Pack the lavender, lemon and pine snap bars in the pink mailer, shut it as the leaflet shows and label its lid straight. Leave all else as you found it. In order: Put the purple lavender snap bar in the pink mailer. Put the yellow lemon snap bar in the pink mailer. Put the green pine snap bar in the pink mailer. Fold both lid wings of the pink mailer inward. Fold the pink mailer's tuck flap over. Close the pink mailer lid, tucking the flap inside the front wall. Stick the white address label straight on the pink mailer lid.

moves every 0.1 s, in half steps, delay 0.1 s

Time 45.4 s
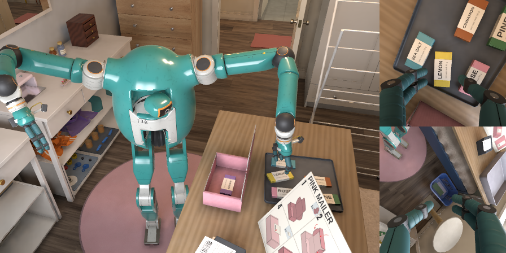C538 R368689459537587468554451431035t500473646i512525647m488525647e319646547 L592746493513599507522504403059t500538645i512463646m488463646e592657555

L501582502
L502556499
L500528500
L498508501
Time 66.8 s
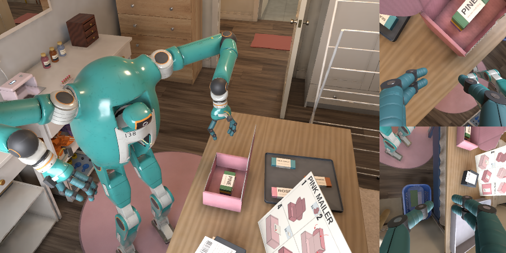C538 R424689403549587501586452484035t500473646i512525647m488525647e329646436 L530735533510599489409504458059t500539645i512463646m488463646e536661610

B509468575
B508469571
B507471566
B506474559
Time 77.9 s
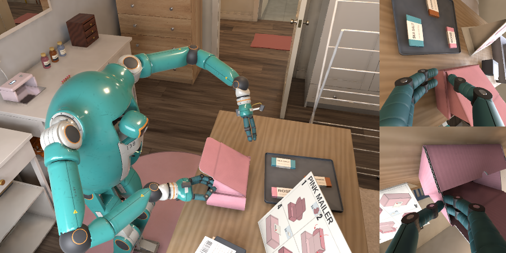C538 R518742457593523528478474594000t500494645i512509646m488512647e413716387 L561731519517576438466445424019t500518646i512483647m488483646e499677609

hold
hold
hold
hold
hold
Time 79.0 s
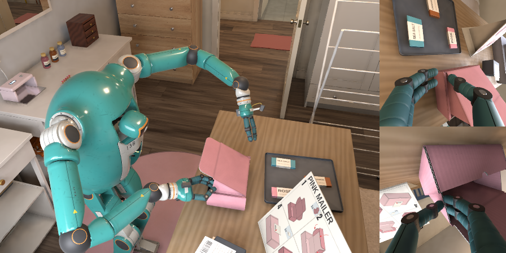C538 R518742457593523528479474594000t500494645i512509646m488512647e413716387 L561731520518576438466446423018t500518646i512483647m488483646e499677609

Rt500499500i500501500m500501500 L537522478504504513500t500494500i500505500m500504500
Rt500498500i500502500m500502500 L542524472505504515500t500494500i500505500m500504500
R493498498t500496500i500503500m500503500 L534524462505504515500t500494500i500505500m500504500
R470486499t500492500i500505499m500505499 L513526435504502513500t500494500i500505500m500504500
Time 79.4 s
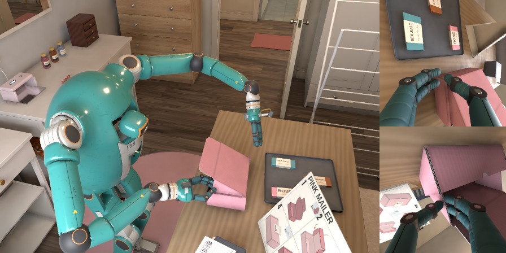C538 R518742457593524528479474594004t500492645i512511646m488515647e413716387 L568736515509580440469445422005t500510646i512489647m488488646e504681598

R451472497494498500500t500484500i500514500m500512499 L492530414504502511500i500505500m500504500
R453458492479488500500t500485501m500510500 L484536417503502510500i500505500m500504500
R469448487462478499500i500509501m500506500 L483542432m500504500
R481442487448470500500t500495500 L486548448501500502500i500501499m500502500
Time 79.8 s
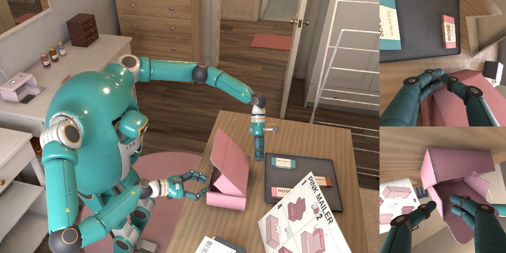C538 R509735456591527530473484595029t500477645i512523646m488524647e409709382 L567742498501581442472444422000t500506646i512494647m488492646e509685580

R489438493441466500500 L488546462t500496498i500503498m500502499
R495434506441466500500 L489538472t500493497i500505498m500503499
R500432521441466500500e539388502 L489528478t500490495i500508497m500506497
R505430542443466499500e551414515 L490516488t500494497i500505498m500503498
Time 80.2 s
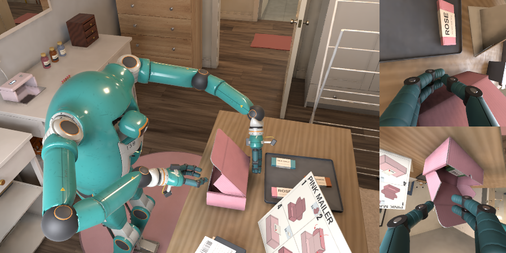C538 R507720456582543537449528581034t500474645i512525647m488525647e416675376 L564752490501581442472444422000t500503645i512496646m488494646e508691571

R511428562444466501500e572416530 L492508494t500499499i500502499m500499500
R515430573444468501500 L494504502t500499499m500499500
R518432578443468499500 L494498502
R524448583448470500500 Lm500501500
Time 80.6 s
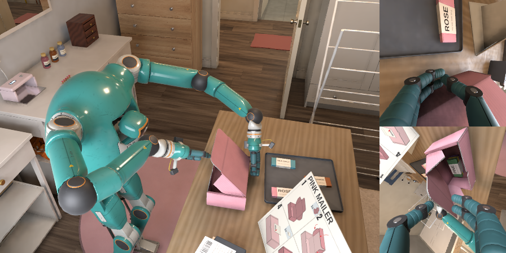C538 R509707469574556536434553553034t500474645i512525647m488525647e429661382 L563753489501581442472444422000t500504645i512496646m488494646e508691572

R532468586454474500500 L496500501
R541490590462480499500
R541502583471484501500
R525506551485492500500
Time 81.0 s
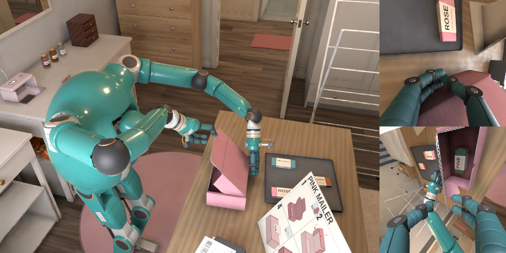C538 R516701488568567529427565521034t500474645i512525647m488525647e448645400 L562753489501581442472444422000t500504645i512496646m488494646e508691573

hold
R499500498
L499500498
hold
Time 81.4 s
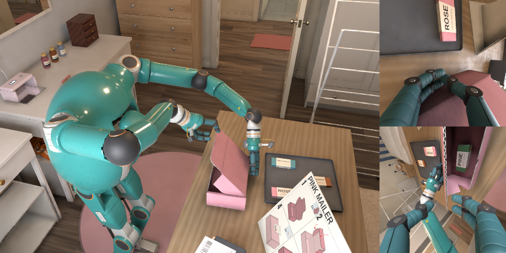C538 R518702492568568527427566517034t500474645i512525647m488525647e454644408 L562753489501581442472444422000t500504645i512496646m488494646e508691573

hold
R500498500
R500498500 L498500501
hold
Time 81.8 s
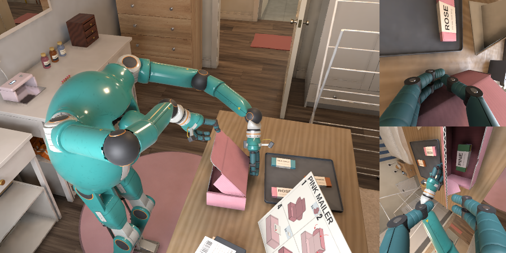C538 R518702492568568528427566518034t500474645i512525647m488525647e454644407 L562753489501581442472444422000t500504645i512496646m488494646e508691573

hold
R501504502i500499500m500499500
R507522508500496500500t500504500i500495500m500495500
R516540516
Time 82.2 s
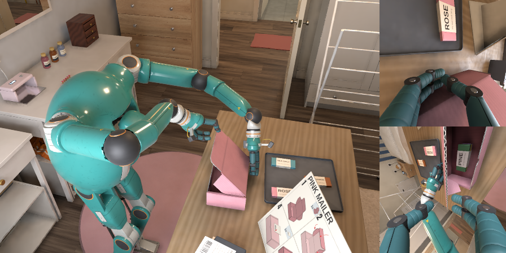C538 R519703493568568528427566517032t500475645i512524647m488524647e455645408 L562753489501581442472444422000t500504645i512496646m488494646e508691573

R525542519500498500500t500504500i500495500m500495500
R528536516t500504500i500495500m500495500
R519520509t500504500i500495500m500495500
Rt500504500i500495500m500495500
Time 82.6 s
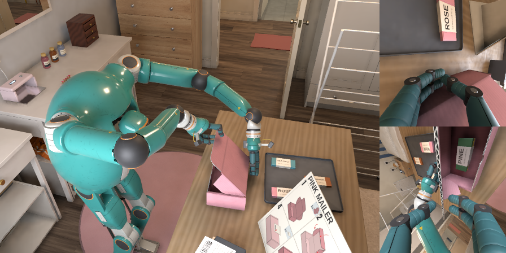C538 R524711496567568529426566516020t500480645i512517647m488518647e460651411 L562753489501581442472444422000t500504645i512496646m488494646e508691573

Rt500504500i500494500m500495500
Rt500504500i500494500m500495500
Rt500504500i500494500m500495500
R498502501499500496500t500504501i500494500m500495500
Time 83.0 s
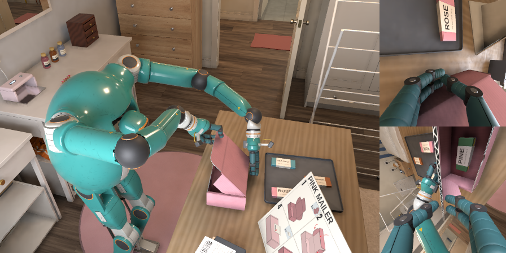C538 R524711496567568529427566516010t500485645i512511647m488512647e460651412 L562753489501581442472444422000t500504645i512496646m488494646e508691573

R494508500494500481500t500504501i500494500m500495500
R490514501490500463500t500505500i500495500m500495500
R489516504491498452500m500495500
R489518504491498451500t500507497i500496498m500496498
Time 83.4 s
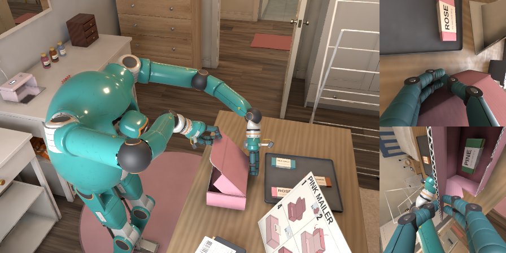C538 R523712496579556526440579512002t500488646i512506647m488507647e461655411 L562753489501581442472444422000t500504645i512496646m488494646e508691573

R487528504490500449500t500514493i500489494m500492495
R489536504490500449500t500521488i500484491m500487492e517588520
R496546501491500451500m500489494e514590523
R508552499491502451500t500521489i500483492e508590527
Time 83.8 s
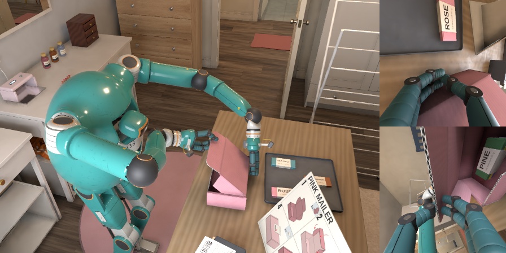C538 R520717497594525524473596505000t500489645i512506646m488503644e464672413 L562753489501581442472444422000t500504645i512496646m488494646e508691573

R520554496490502449500i500484493m500491496e503586529
R531552492488502449500m500491496e501578531
R541552491489502451500e500572534
R540544494490500455500e501562535
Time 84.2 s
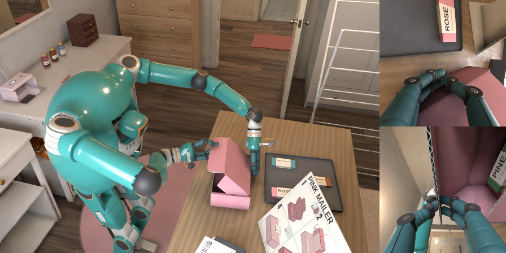C538 R523726496597490523510599499000t500488645i512502645m488503644e465689419 L563752490500581442471444422000t500504645i512496646m488493646e508691572

R523526495491500471500i500488494m500486493
Ri500488493m500484491
hold
Rt500520490m500482491
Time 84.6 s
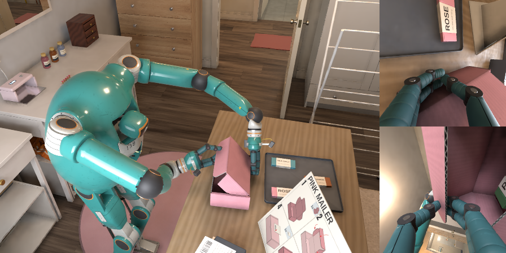C538 R526729496593474524528596494000t500489645i512502646m488506646e465698424 L563752490500581442471444422000t500504645i512496646m488493646e509691573

R504502499500500506500t500516493i500490495m500487493
R492486501505498528500t500505498i500497498m500495498
R480468502509494548500t500499500i500501500m500501500
R475456502509496556500t500498500i500502500m500502500
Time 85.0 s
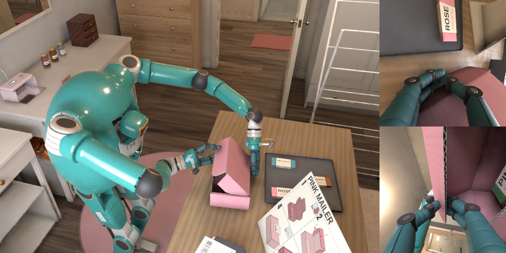C538 R524726496596490525511599498000t500487645i512503646m488506646e464691419 L562752490500581442472444422000t500504645i512496646m488493646e509691573

R475452502507500556500t500497500i500503500m500504500e498406467
R474460504504504560500t500496500i500504500m500505500e501402483
R473472507502508565500t500488500i500517501m500514501e503402495
R473482507501510569500t500481500i500525501m500521501e501404502
